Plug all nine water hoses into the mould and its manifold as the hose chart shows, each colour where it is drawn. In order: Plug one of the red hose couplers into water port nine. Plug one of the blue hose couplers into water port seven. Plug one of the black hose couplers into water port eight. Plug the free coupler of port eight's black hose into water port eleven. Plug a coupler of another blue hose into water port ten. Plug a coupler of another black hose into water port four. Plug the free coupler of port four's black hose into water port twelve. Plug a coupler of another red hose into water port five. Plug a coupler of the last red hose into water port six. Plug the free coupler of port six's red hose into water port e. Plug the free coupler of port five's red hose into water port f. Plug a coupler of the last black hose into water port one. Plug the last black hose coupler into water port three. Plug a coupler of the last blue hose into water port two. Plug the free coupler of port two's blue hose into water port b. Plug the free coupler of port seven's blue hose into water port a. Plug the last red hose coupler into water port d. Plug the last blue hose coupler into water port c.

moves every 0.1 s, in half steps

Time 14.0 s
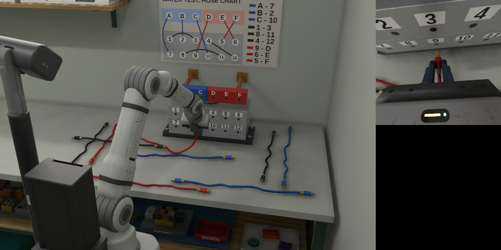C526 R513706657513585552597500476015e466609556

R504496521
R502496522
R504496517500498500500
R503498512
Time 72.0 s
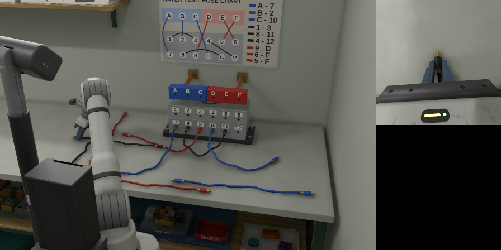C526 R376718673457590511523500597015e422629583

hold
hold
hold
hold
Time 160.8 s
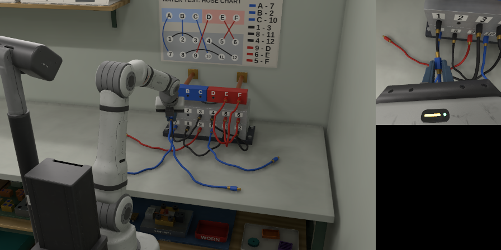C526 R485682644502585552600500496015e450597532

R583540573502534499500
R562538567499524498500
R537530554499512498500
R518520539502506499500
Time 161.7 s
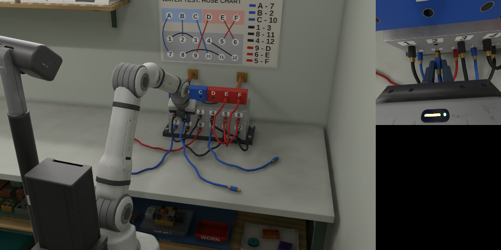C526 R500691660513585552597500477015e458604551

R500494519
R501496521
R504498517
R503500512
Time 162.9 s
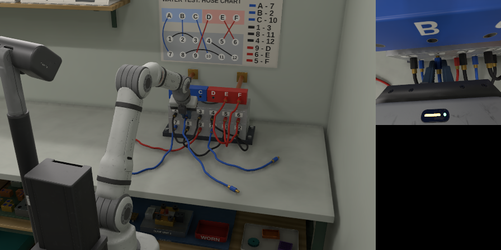C526 R501690667512585551597500477015e460607556

R507502529
R507502533
R507502529
R506502532
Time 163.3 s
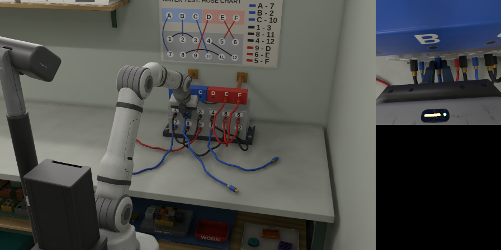C526 R501690668512586549597500477015e461609558

hold
R507500529
R505500518
R502502506508500497507
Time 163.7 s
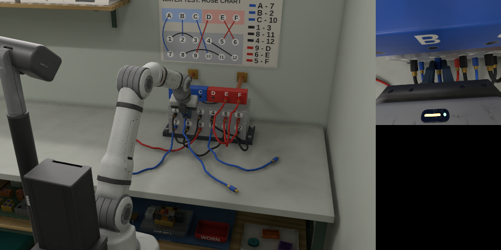C526 R501690668512586550597500477015e460609558

R500500500506500498500
R500500496
hold
hold
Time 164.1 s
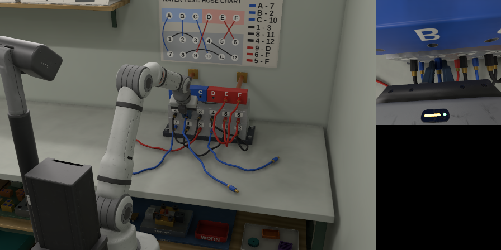C526 R501690668512585552597500477016e460607556

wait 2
R499500498500500500520
hold
R500500500
R501496497
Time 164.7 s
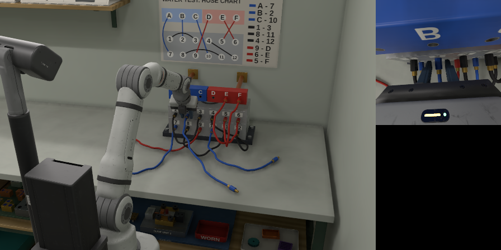C526 R501690668512585551597500477034e460608556

R500484481500504500500
R500470460500512500500
R506464427500526500500
R513466401500538500500
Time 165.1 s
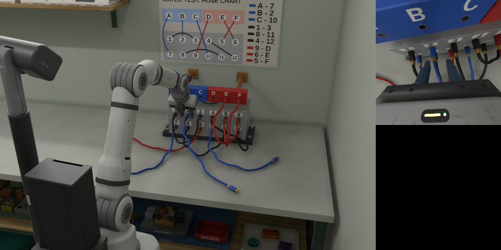C526 R502684656519585550593500464036e457603548

R517474389500546500500
R519484385498552501500
R521496382497556499500
R524500378499558498500
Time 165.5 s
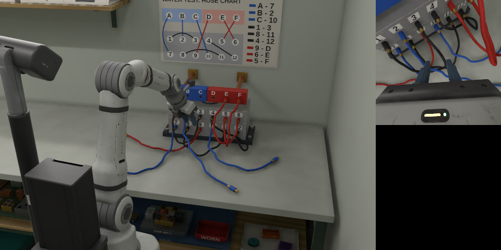C526 R505681631536585539572500431036e450597531

R525506377499560498500
R528514377497560499500
R533522381498562501500
R535528385500562500500
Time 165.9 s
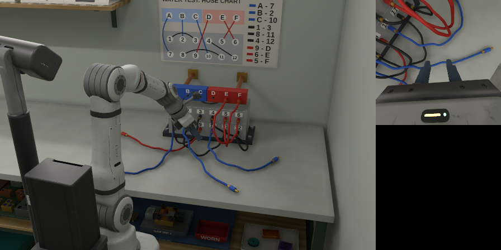C526 R511684605549585519535501406036e445595519

R540532396499562498500
R545534404497562499500
R550536415498562501500
R552536426498562501500
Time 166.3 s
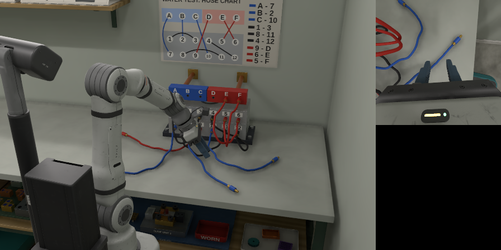C526 R521692585552585496490501400036e446595519

R554536437497562499500
R555538445497562499500
R557540452499562498500
R557542456499560498500
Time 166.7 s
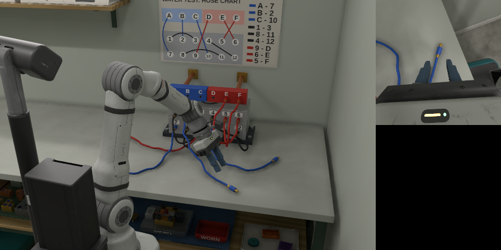C526 R533700573545585472447500415036e456597529

R553548464500552500500
R544550472500544500500
R529544482500530500500
R513536491500514500500
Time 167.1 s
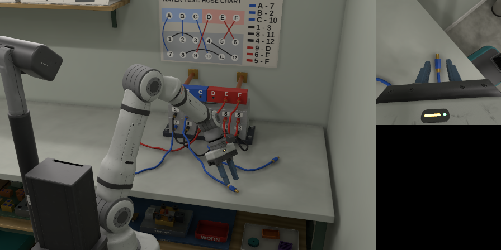C526 R541711568534585460425500434036e468602538

R503520498499504498500
hold
hold
hold
R502508499500500500497
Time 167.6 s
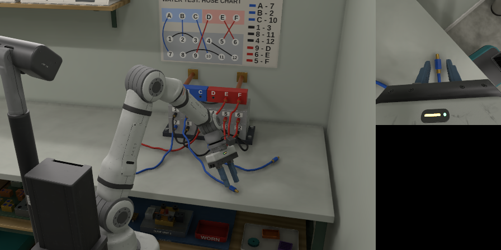C526 R541712568535585460424500435036e470603540

R502518499500500500496
R503524501
R501522502
R501516502500498500500
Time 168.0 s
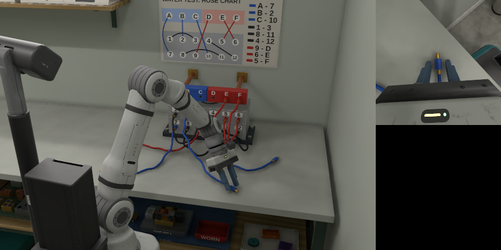C526 R542717568535585459424500435032e472605542

R500510500
hold
R500502500501500502497
hold
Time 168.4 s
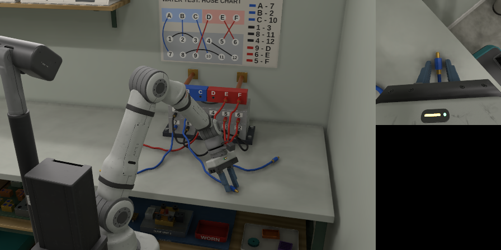C526 R542718568535585460425500434032e473605542

R500502500500500500468
hold
hold
hold
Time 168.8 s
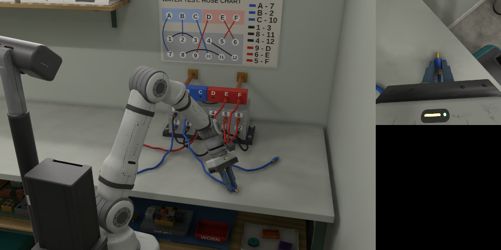C526 R542718568535585460425500434016e473605542

hold
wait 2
R497480499500498500500
R492456503500492500500
R479434511500476500500
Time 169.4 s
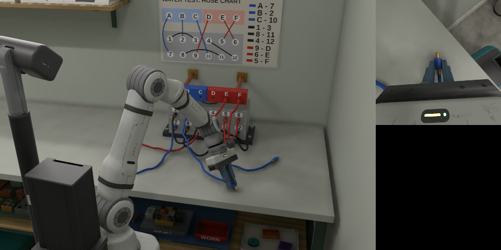C526 R541713568536585461427500432015e470603540

R466426522500460500500
R456434528500452500500
R454446532499448503500
R452456536499446503500
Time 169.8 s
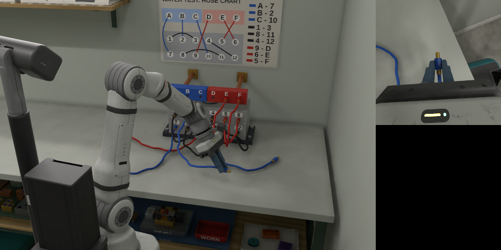C526 R533699574547585475454500411015e456597529

R448458538500446500500
R445460545500444500500
R443462551501444502500
R439462561501446502500
